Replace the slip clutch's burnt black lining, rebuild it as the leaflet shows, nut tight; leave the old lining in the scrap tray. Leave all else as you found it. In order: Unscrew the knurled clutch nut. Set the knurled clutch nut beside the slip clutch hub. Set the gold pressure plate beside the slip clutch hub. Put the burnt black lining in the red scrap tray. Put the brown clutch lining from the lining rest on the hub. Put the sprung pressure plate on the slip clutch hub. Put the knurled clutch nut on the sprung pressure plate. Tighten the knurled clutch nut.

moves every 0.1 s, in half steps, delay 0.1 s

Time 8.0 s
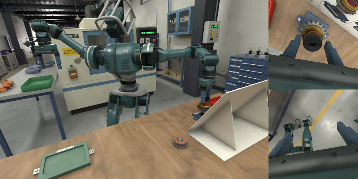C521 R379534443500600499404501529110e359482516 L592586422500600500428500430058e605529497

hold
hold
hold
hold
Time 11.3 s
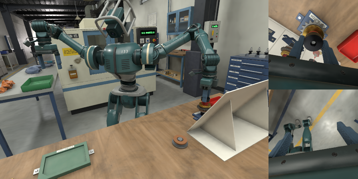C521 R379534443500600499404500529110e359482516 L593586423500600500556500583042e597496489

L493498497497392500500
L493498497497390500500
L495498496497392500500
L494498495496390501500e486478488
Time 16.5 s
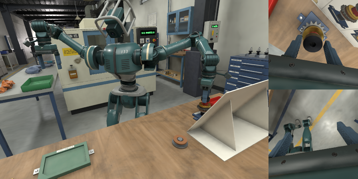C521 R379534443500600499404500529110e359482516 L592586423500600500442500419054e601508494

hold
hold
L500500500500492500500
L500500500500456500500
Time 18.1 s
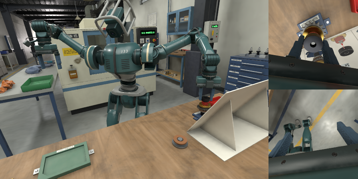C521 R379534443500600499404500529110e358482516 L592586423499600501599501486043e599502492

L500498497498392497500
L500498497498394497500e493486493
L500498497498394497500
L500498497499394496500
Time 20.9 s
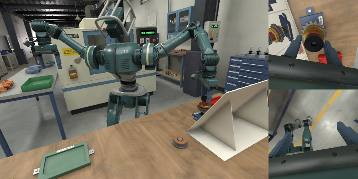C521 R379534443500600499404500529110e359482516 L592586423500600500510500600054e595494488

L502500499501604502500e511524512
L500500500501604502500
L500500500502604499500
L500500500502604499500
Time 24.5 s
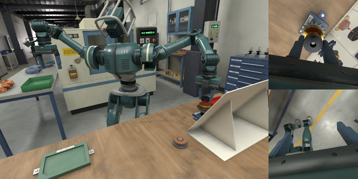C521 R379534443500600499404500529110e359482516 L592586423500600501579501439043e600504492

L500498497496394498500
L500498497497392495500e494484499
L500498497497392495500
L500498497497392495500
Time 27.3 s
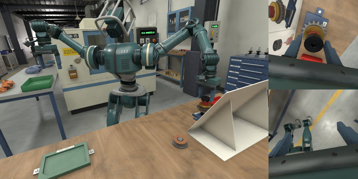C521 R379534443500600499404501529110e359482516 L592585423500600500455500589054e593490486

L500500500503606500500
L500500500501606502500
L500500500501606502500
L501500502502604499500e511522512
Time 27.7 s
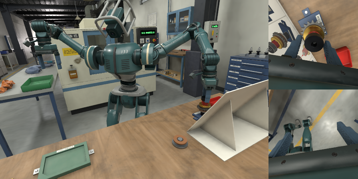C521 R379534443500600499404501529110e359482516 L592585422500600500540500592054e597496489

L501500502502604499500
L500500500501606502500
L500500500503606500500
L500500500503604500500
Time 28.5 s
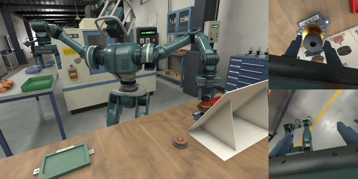C521 R379534443500600499404501529110e359482516 L592585423500600500596500471054e599503492

L500500500503606500500
L500500500501606502500
L500500500501606502500e505516507
L500500500503606500500
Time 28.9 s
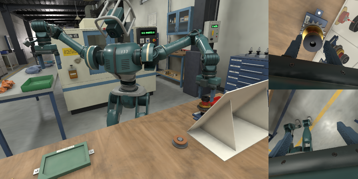C521 R379534443500600499404501529110e359482516 L592585423500600500548500412054e600505493

L500500500503606500500
L500500500503606500500
L500500500501606502500
L500500500501598502500e505514504
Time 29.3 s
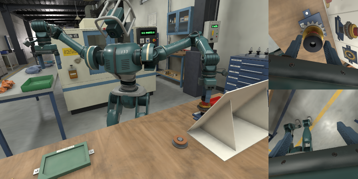C521 R379534443500600499404501529110e359482516 L592585423500600500463500407054e601508494

L500500500500562500500
L500500500500526500500
hold
hold
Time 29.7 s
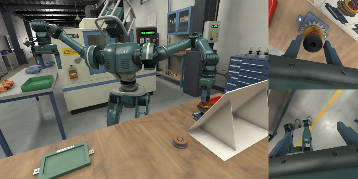C521 R379534443500600499404500529110e358482516 L592585423500600500431500428054e602510494

L500500500500498500476
hold
hold
hold
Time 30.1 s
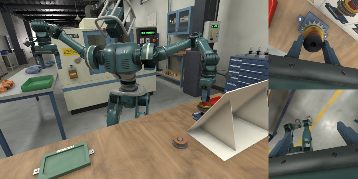C521 R379534443500600499404500529110e358482516 L592585423500600500431500427043e602509494

L500500500500492500500
L500500500500456500500
L500500500499416498500
L500500500499396498500
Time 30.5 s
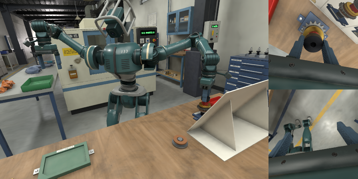C521 R379534443500600499404500529110e358482516 L592585423500600500442500419043e602509494

L500500500499392498500e498492497
L499500498497390500500
L499500498497390500500
L499500498497390500500
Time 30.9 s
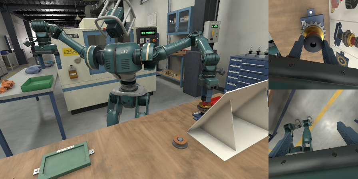C521 R379534443500600499404500529110e358482516 L592585423500600500516500401043e601507494

L500500497497390500500
L500500497496392498500e496492498
L502500499496390498500
L502500499496390498500
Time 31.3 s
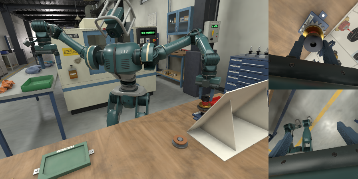C521 R379534443500600499404501529110e358482516 L592585423500600501582501442042e600504492

L502498499498390497500
L502498499498392497500
L502498499497392495500
L502498499497392495500e494486495
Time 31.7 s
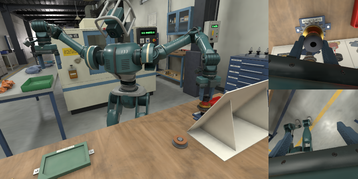C521 R379534443500600499404500529110e359482516 L592585423499600501598501519042e599501491

L500498497497392495500
L500498497499390496500
L500498497499390496500
L499498498499392496500
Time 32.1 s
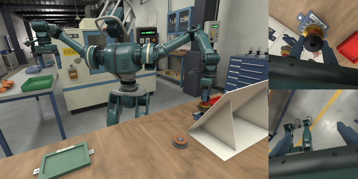C521 R379534443500600499404500529110e359482516 L592585423499600500554501584042e597497490

L499498498499392496500
L499498498499390498500e488480486
L499498498499390498500
L499498498499392498500
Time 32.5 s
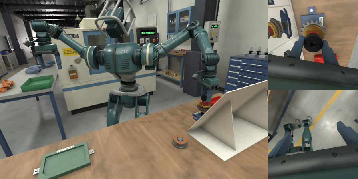C521 R379534443500600499404500529110e359482516 L592585423500600500477500597042e595492488

L499498498499390498500
L498498497498390497500
L499498496498400497500e483476483
L499498496496436498500
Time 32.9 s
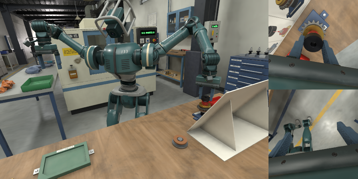C521 R379534443500600499404500529110e359482516 L592585423499600501410499543042e590486483

hold
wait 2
L500500500500500500500
hold
hold
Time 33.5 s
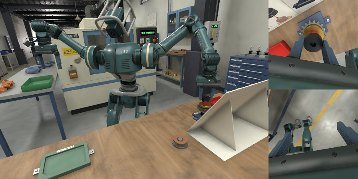C521 R379534443500600499404501529110e359482516 L592585423499600501403499525042e590485483

hold
L500500500500500500500
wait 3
L500500497499518498514
L499500496499540498512
L499500498499570498500
L500500500500592500500
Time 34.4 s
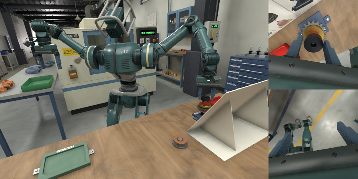C521 R379534443500600499404501529110e359482516 L592585422500600500410500543054e591487484

L501500502503604500500
L500500500503606500500e520530518
L500500500503604500500
L500500500501606502500
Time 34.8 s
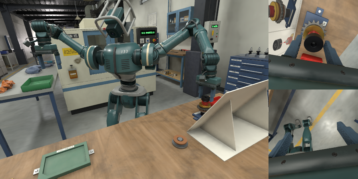C521 R379534443500600499404501529110e359482516 L592585423500600500455500589054e594491487

L501500502501606502500
L500500500503606500500
L500500500502606499500
L500500500500606500500e511524512
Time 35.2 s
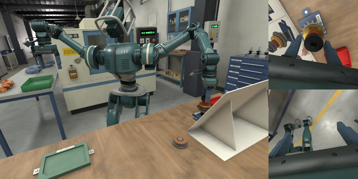C521 R379534443500600499404501529110e358482516 L592585423500600500531500595054e596496489

L500500500501606502500
L500500500503606500500
L501500502503604500500
L500500500503608500500
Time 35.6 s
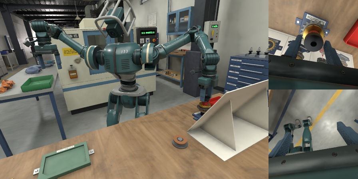C521 R379534443500600499404501529110e358482516 L592585423500600500589500546054e598500491

L500500500503608500500e507520507
L500500500501606502500
L500500500501606502500
L500500500503604500500
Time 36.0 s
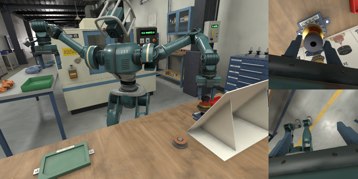C521 R379534443500600499404501529110e359482516 L592585423500600500595500470054e600503493

L500500500503606500500
L500500500501606502500
L500500500501606502500e506516505
L500502500503606500500
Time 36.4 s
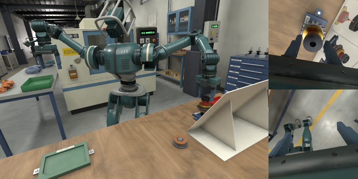C521 R379534443500600499404501529110e359482516 L592585423500600500538500407054e601506494

L500502500503606500500
L500500500503606500500
L500498500501606502500e503514505
L500500500501606502500
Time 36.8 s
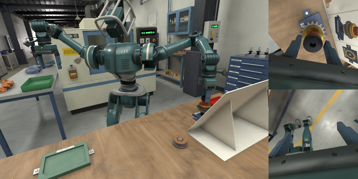C521 R379534443500600499404500529110e358482516 L592585423500600500471500404054e601508494

L500500500501606502500
L500500500503606500500
L500500500503606500500
L500500500502600499500e502512503
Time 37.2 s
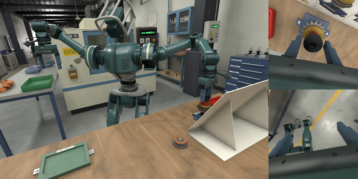C521 R379534443500600499404501529110e358482516 L592585423500600500412500452054e602510494

L500500500500564500500
hold
hold
hold
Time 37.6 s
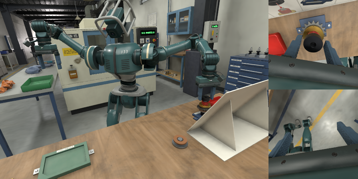C521 R379534443500600499404501529110e359482516 L592585423500600500400500498054e602512495

L500500500500500500476
hold
hold
hold
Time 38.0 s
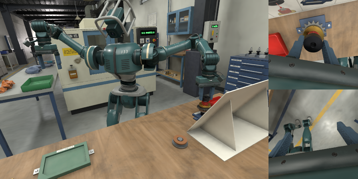C521 R379534443500600499404500529110e359482516 L592585423500600500400500498044e602512495

L500500500500476500500
L500500500500434500500
L500500500499404498500
L500500500499394498500
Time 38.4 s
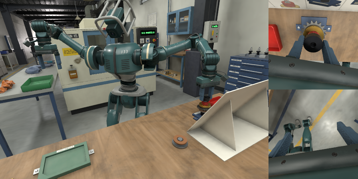C521 R379534443500600499404500529110e359482516 L592585423500600500405500467043e602511495

L500500500497390500500e499496498
L500500500496392498500
L500498500498394497500
L500498500499392498500
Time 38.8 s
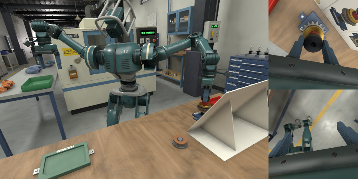C521 R379534443500600499404500529110e359482516 L592585423500600500456500410043e602509494

L499498498497390500500
L499498498497394500500
L499498498497394500500e497492500
L499498498496392498500
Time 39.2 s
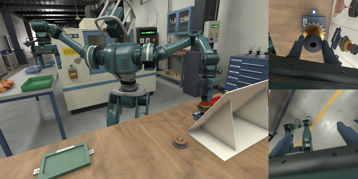C521 R379534443500600499404500529110e359482516 L592585423500600501543501409043e601506493

L499498498496392498500
L500498497496392498500
L500498497496392498500e496488498
L500496497495392496500
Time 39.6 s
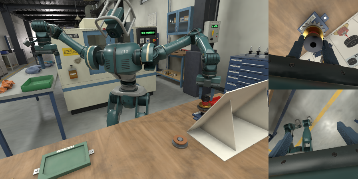C521 R379534443500600499404500529110e359482516 L592585423499600501594502467043e600503492

L500496497497392495500
L500496497497392495500
L500496497497392495500
L500496497497392495500e492484496
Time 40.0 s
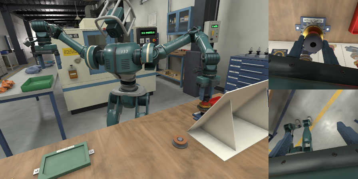C521 R379534443500600499404500529110e358482516 L592585423499600501594501535043e599500492

L500496497498394497500
L500496497498392497500
L500496497498392497500
L500496497498390497500
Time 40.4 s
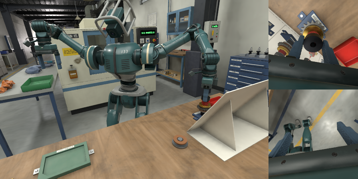C521 R379534443500600499404500529110e359482516 L592585423499600500541500591043e597497490

L500494497499392498500
L500494497499392498500e488478489
L502496499499416498500
L502498499499460498500
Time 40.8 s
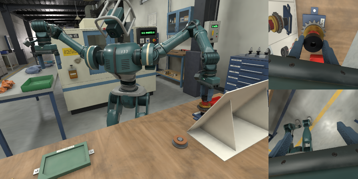C521 R379534443500600499404500529110e359482516 L592584422500600500466500594043e594492488

L500500500500490500500
hold
L501498502500500500500
L492492499
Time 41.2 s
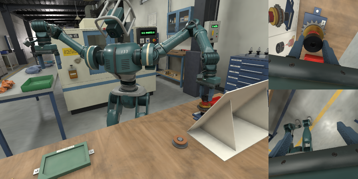C521 R379534443500600499404500529110e359482516 L592584423500600500456500590043e594491487

L474484498
L451484500500504500500
L436492499500508500500
L430516498500510500500
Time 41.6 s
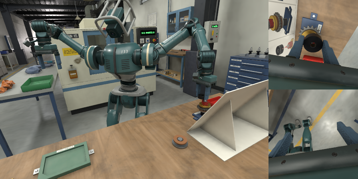C521 R379534443500600499404500529110e359482516 L583582422501600500459500591043e592489487

L428544499501512502500e512520465
L438572499501512502500
L457590498
L474596498
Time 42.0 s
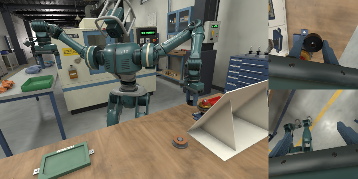C521 R379534443500600499404500529110e359482516 L571595422500600501465499594043e595495476

L487592499
L496574501
L498548501
L498522501
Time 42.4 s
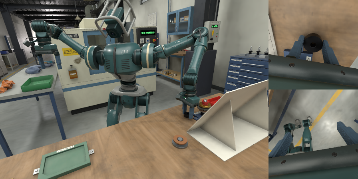C521 R379534443500600499404500529110e359482516 L569610422500600501465499594043e598503469

L500508500
hold
hold
L500500500
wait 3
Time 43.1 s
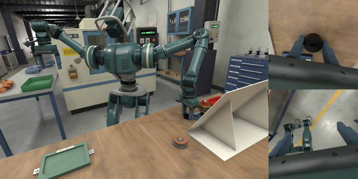C521 R379534443500600499404501529110e359482516 L569612422500600501465499594043e598505468

hold
hold
hold
hold
L500500500500500500529
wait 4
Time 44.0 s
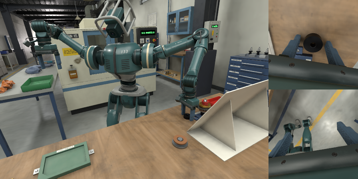C521 R379534443500600499404500529110e359482516 L569612422500600501465499594065e598505468

hold
hold
L502486499
L504464499
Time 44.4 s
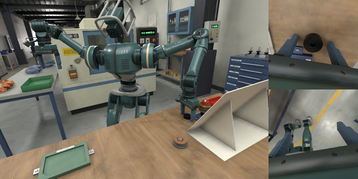C521 R379534443500600499404500529110e359482516 L569611422500600501465499594072e598504469

L517440500
L537420503
L556420502
L567430502
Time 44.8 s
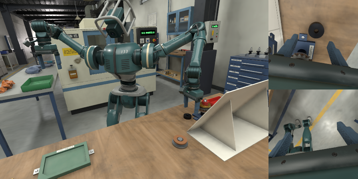C521 R379534443500600499404500529110e359482516 L574598422500600500465500594072e596496474

L570446502
L563458502
L550484501
L537516501
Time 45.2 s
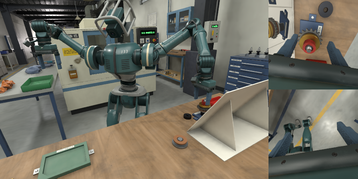C521 R379534443500600499404501529110e359482516 L588587423500600500465500594072e593490484

L523536501
L510536500
L503524500
hold
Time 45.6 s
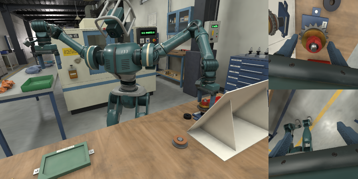C521 R379534443500600499404501529110e359482516 L592593423500600500465500594072e595493483

hold
L500500500500500500472
hold
hold
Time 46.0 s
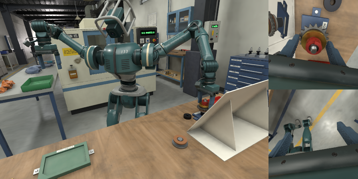C521 R379534443500600499404501529110e359482516 L592594423500600501465499594058e595493482

hold
hold
L499486498
L499466498e497492520
L500438500
